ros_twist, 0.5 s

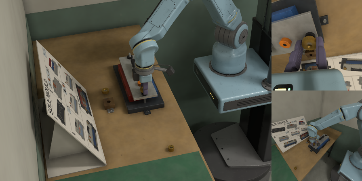R 505 258 90, 1 0 -100, 5 100 0, 28. Base. Camera 808 1521 1106, -16 -77 -62, -97 24 -4

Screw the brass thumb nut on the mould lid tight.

twist: {linear: {x: 0.023, y: -0.018, z: 0.001}, angular: {x: 0.02, y: 0.00, z: -2.25}}
gripper: {position: 0.024}
cmd_vel: {linear: {x: 0.000, y: 0.000}, angular: {z: 0.000}}
